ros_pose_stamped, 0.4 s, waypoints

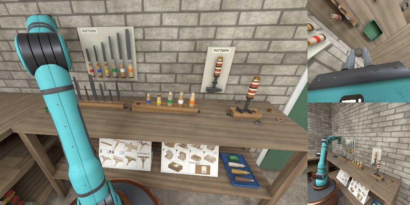R 745 160 301, 0 0 -100, -59 81 0, 22. Camera -296 -140 507, 83 -26 -49, -31 -95 -1
pose: {position: {x: 0.7445, y: 0.1599, z: 0.3007}, orientation: {x: 0.310, y: -0.951, z: -0.001, w: 0.000}}
gripper: {position: 0.0220}

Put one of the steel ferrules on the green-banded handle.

pose: {position: {x: 0.6608, y: -0.0034, z: 0.2825}, orientation: {x: 0.310, y: -0.951, z: 0.001, w: 0.001}}
gripper: {position: 0.0009}
